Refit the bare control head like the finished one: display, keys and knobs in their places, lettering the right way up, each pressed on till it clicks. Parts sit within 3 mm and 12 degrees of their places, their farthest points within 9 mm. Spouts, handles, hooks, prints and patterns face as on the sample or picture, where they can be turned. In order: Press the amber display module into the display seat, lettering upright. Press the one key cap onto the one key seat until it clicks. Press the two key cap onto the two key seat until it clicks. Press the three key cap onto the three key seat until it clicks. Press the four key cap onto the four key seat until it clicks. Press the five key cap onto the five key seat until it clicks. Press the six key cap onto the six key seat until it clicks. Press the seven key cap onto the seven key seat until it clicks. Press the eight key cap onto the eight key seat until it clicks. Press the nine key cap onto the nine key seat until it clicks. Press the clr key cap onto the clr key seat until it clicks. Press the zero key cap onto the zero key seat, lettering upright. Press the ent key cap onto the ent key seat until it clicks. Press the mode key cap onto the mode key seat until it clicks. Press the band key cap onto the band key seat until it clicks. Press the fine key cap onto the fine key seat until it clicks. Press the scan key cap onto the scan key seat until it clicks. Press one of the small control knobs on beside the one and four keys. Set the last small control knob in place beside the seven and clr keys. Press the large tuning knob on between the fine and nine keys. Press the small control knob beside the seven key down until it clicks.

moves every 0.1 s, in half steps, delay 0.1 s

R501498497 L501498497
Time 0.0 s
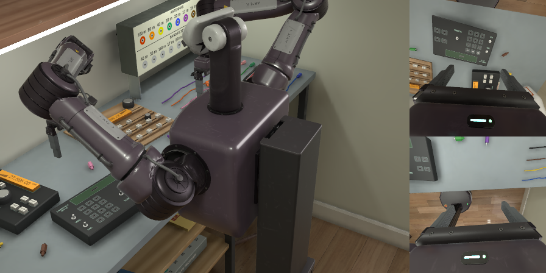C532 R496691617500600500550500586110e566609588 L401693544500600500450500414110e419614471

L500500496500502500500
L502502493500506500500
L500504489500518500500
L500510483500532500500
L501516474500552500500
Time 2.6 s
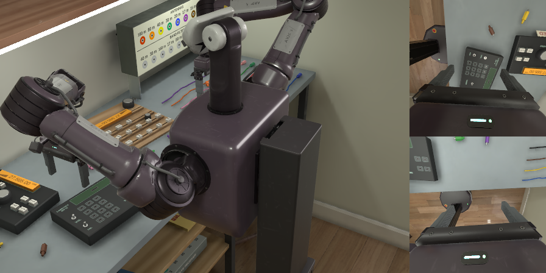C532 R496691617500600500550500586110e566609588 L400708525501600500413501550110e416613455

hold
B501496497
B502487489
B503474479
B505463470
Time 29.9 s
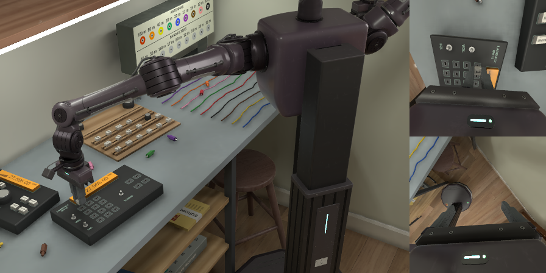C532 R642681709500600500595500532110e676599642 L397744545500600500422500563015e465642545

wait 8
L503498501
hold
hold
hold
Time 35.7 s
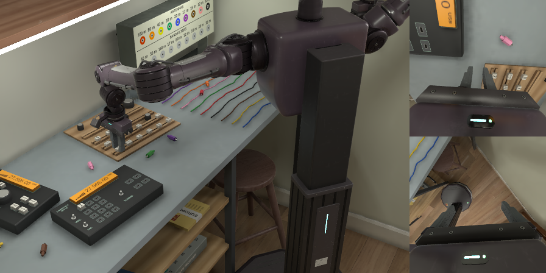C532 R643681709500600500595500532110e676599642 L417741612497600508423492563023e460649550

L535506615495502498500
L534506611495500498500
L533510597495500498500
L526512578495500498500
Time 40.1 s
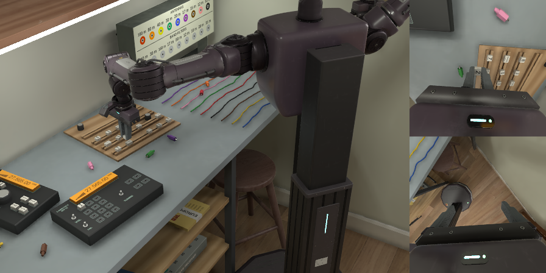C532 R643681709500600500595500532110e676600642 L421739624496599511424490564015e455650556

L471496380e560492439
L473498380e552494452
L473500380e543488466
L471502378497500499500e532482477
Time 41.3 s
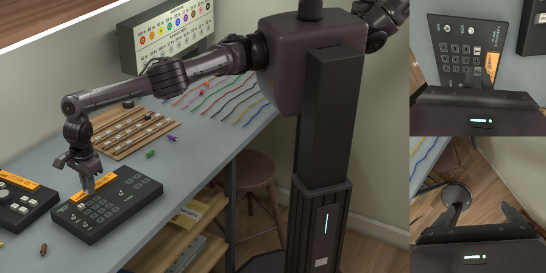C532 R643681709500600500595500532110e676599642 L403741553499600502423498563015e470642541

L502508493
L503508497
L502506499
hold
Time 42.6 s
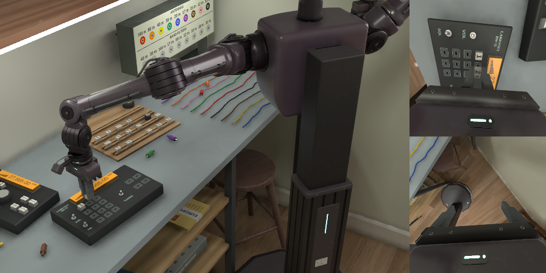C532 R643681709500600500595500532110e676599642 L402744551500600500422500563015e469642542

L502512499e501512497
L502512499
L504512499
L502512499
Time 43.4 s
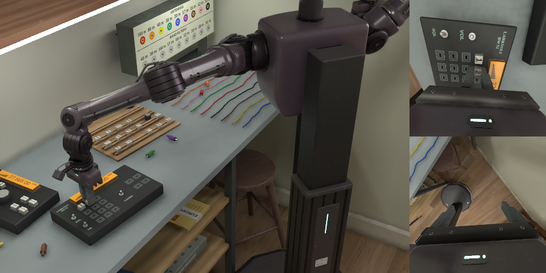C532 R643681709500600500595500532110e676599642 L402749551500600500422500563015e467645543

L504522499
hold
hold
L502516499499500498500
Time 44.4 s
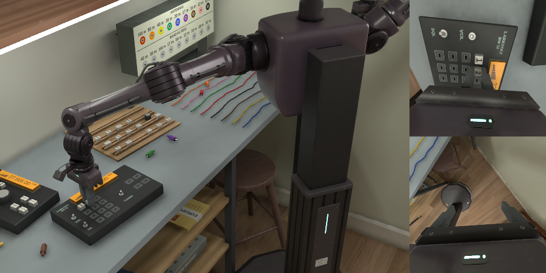C532 R643682709500600500595500532110e676599642 L402750551499600500422500563015e467646543

L504498499500500500505
hold
hold
hold
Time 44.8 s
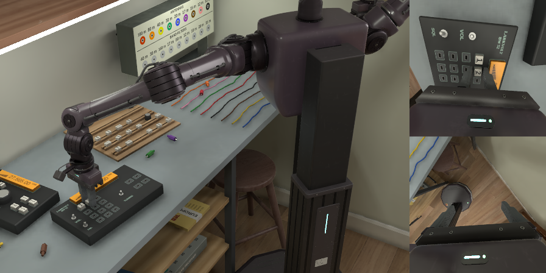C532 R642681709500600500595500532110e676599642 L402750551499600500422500563025e468645542

L502498499
hold
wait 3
L502494499
L502488499
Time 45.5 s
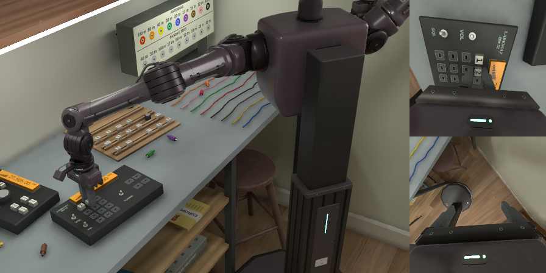C532 R643681709500600500595500532110e676599642 L402750551499600500422500563020e468645542

L503478503
L503470507501500502503
L502474523
L501482542503500501500
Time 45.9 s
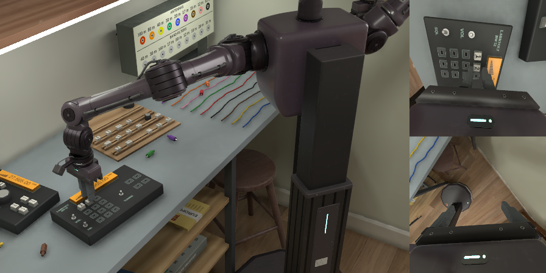C532 R642681709500600500595500532110e676599642 L402745552499600500422499563020e469643541

L498486567503500503500
L496488591503500503500e486514509
L497490610503500503500
L496490619503500503500
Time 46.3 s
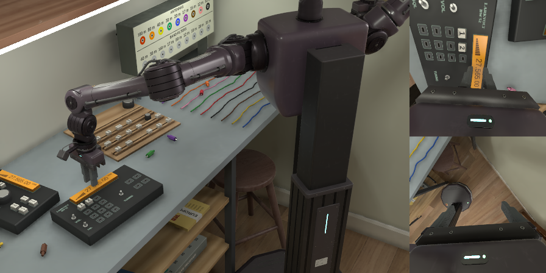C532 R643681709500600500595500532110e676599642 L402742566497600502422497563023e468644542

L496492624503500501500
L497494625503502501500e456518542
L498496623e454520552
L495496622e451516562
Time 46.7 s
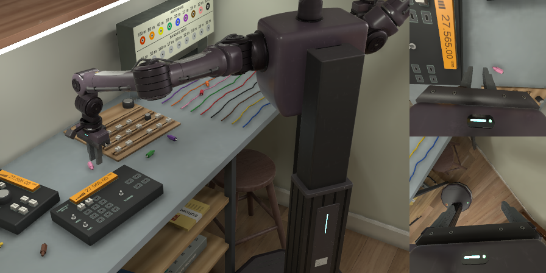C532 R643681709500600500595500532110e676599642 L401741597496600504423494564023e460647550

L497500621
L496500624
L498502623499500498500
L500504622
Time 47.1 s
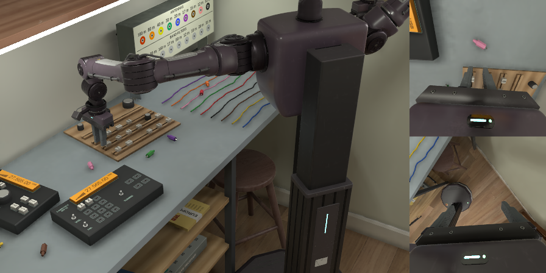C532 R642681709500600500595500532110e676600642 L400741622496600504423494564023e449651566

L499506616497500497500
L498508608
L499512592497502499500e484514603
L499514571497502499500e493508588
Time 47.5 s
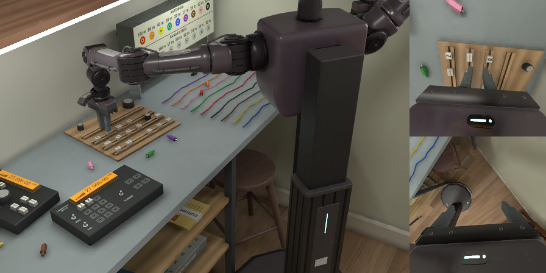C532 R642681709500600500595500532110e676600642 L399744651499600501423498564023e442655589

L501518547499500498500
L503522525
L501516508500500500500
hold
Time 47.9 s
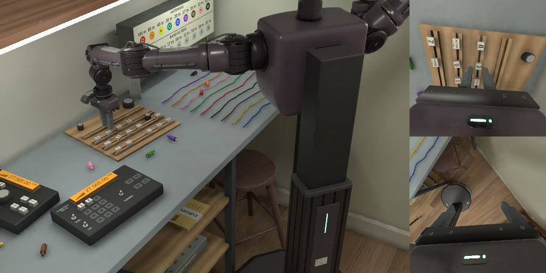C532 R643681709500600500595500532110e677599642 L399748660500600500423500564023e441657604

L501500497
hold
hold
hold
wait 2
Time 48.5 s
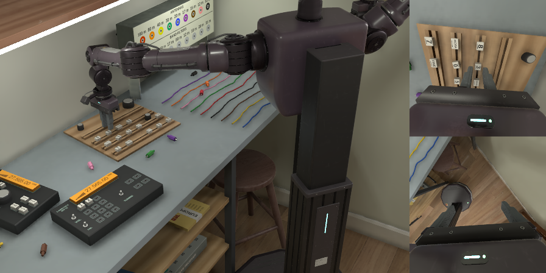C532 R643681709500600500595500532110e677599642 L399749660500600500423500564023e441657604

hold
L504500499
L502504499
L501514497
L501520497
L502520499
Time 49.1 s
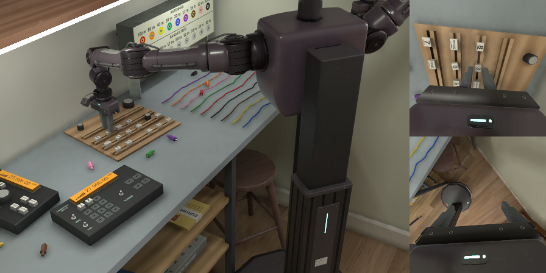C532 R643681709500600500595500532110e677599642 L399751660500600500423500564023e441658605

L502518499
L504512499
hold
hold
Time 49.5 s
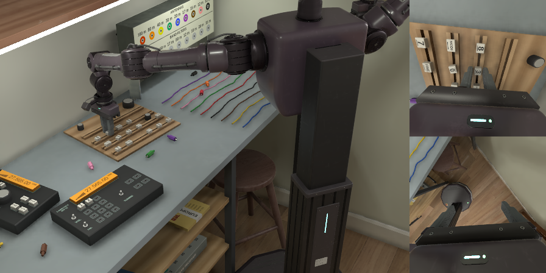C532 R643681709500600500595500532110e677599642 L398755660500600500423500564023e442659606

L501498497500500500477
hold
hold
hold
hold
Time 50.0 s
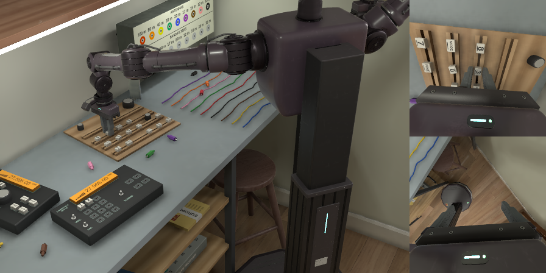C532 R643681709500600500595500532110e677599642 L398755660500600500423500564016e442659606

hold
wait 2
L502492499
L502484499
L503468497
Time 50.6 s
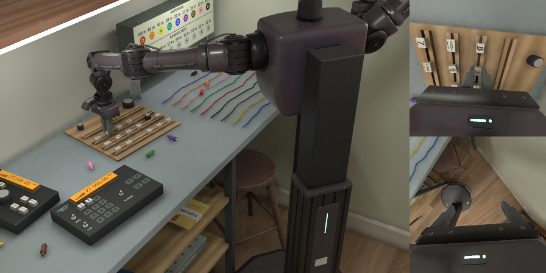C532 R643681709500600500595500532110e677599642 L398754660500600500423500564015e442659606

L503454492
L505446479503500501500
L507446461503500503500
L507460435506500504500
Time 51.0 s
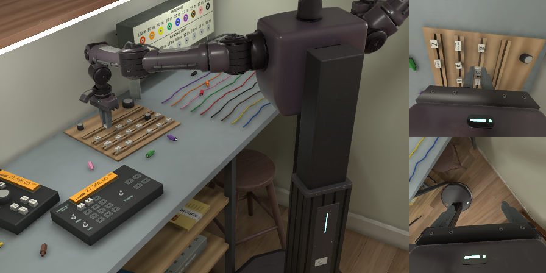C532 R643681709500600500595500532110e677599642 L399744657499600501423499564015e441656601

L508474415507500506500
L509484396507500506500
L511490384506500504500
L514492379505500502500e543488394
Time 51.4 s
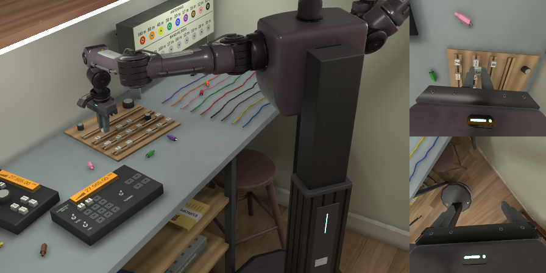C532 R643681709500600500595500532110e677599642 L400739637495600506423492564015e444652578

L514492379505498502500e551492399
L513496377e554490413
L513498377e554486428
L515500377497500499500e552486439
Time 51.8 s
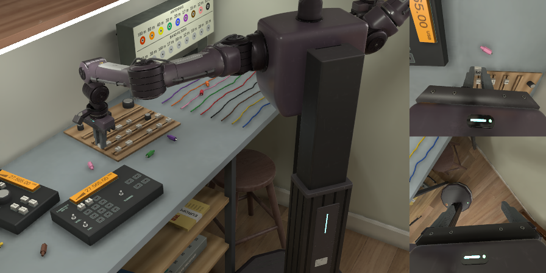C532 R643681709500600500595500532110e676599642 L402738610493599509423489563015e455649556

L514500375497500497500e552486446
L514504375497500497500e549482455
L515506377494498496500e542486465
L513506384494498496500
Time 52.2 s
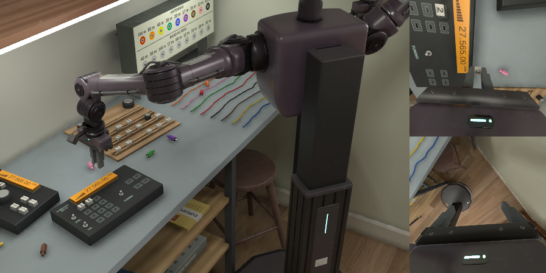C532 R643681709500600500595500532110e676600642 L405739582495600506423492563015e467646543

L512508392493500494500
L509506413492500495500
L508504437492500497500
L507506463
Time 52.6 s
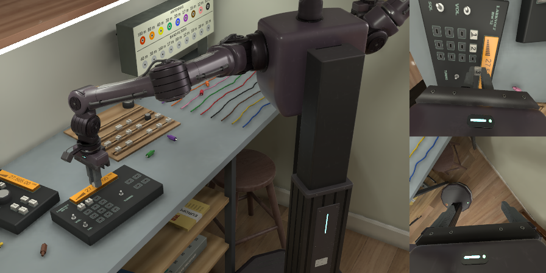C532 R643681709500600500595500532110e676599642 L407741560499600501422499563015e472643539

L504508481
L503510492
L502510499
hold
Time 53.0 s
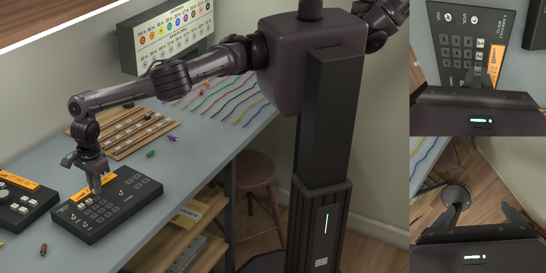C532 R643681709500600500595500532110e676599642 L407743556500600500422500563015e472642539

L502500499
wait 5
L502500499
hold
L502506499
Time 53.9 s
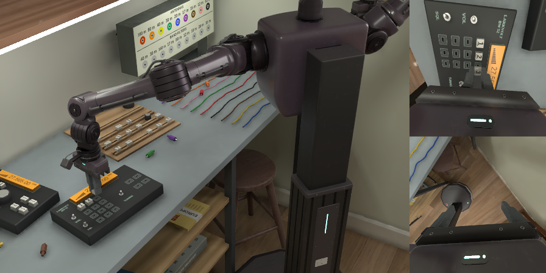C532 R643681709500600500595500532110e676599642 L407744557499600500422500563015e472643539

L502510499
L503512501
L502512499e496512501
L502512499e496514501
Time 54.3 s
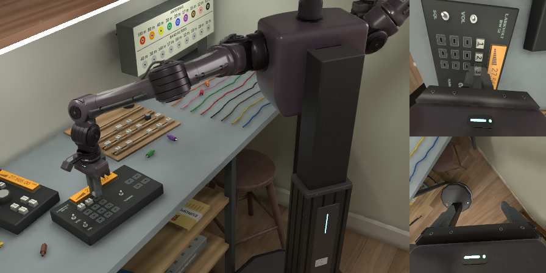C532 R643681709500600500595500532110e676599642 L407746557500600500422500563015e471643540

L502512499
L502514499500500500500
L504516499
L502518499
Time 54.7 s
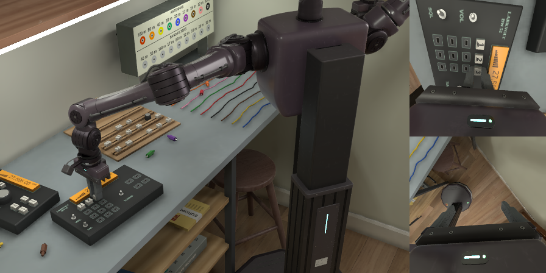C532 R643681709500600500595500532110e676599642 L407749557499600500422499563015e471645540

L502522499
hold
hold
L502518499
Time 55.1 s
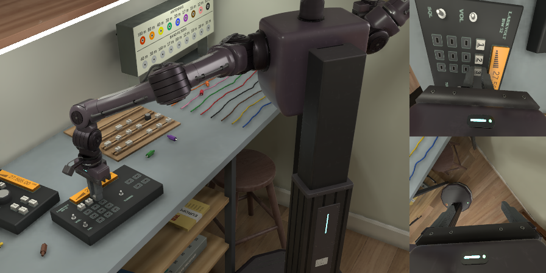C532 R643682709500600500595500532110e676599642 L407750557499600500422499563016e470646540

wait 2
L502512499
L502508499
L502504499500500500500
L504500499500500500510
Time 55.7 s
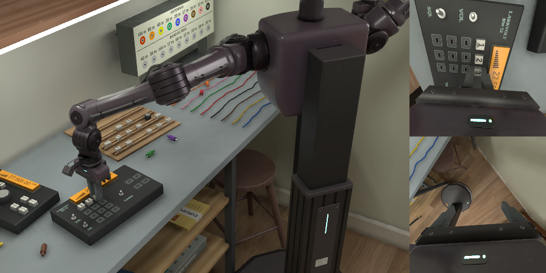C532 R643682709500600500595500532110e676599642 L407750557499600500422499563015e470646540

L504498499500500500505
hold
hold
hold
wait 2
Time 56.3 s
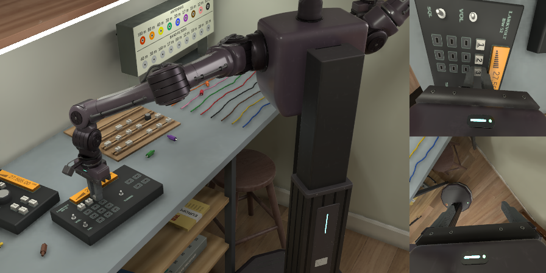C532 R642681709500600500595500532110e676599642 L407750557499600500422499563015e471645540

hold
L502498499
hold
hold
L502494499
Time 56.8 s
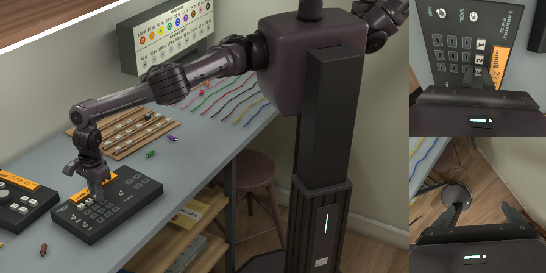C532 R643681709500600500595500532110e676599642 L407750557499600500422500563020e471645540

L502488499
L503478501
L505470507500500500503
L511474517503500501500
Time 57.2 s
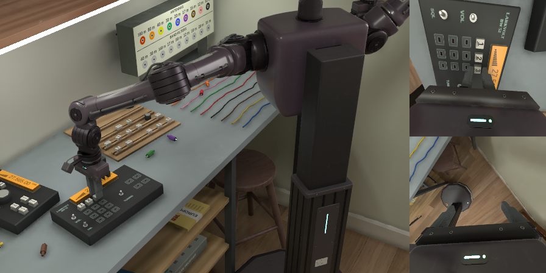C532 R642681709500600500595500532110e676599642 L407747557499600500422499563020e471644540

L515482533
L522486558504500500500
L530488578506500500500e505508496
L537488597504500500500e501516497
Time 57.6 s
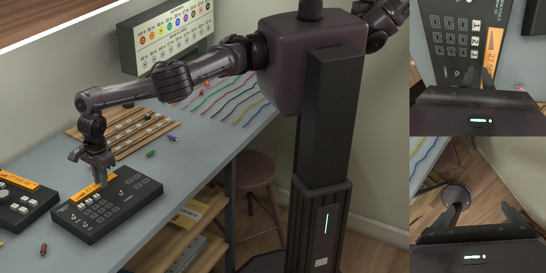C532 R643681709500600500595500532110e676599642 L411743567499600503422497563020e473643538

L543490612504500500500
L544490620504500500500
L546490621504500500500e467494526
L546494621504502500500
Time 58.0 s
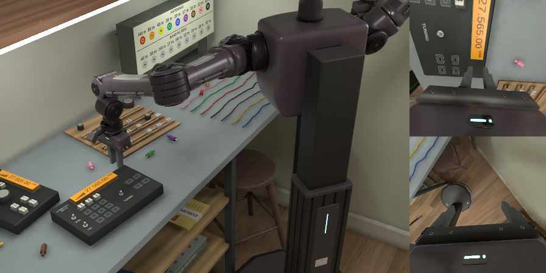C532 R643681709500600500595500532110e676600642 L420741592498600505422495563023e471646539

L548496621
L546496621502500499500
L546498620502500499500
L546500620
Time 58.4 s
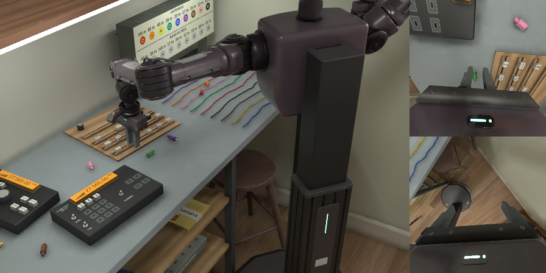C532 R643681709500600500595500532110e676599642 L431740620498600507423494563023e461647549

L546502620
L546504620497500499500
L548504619
L548506619497500499500
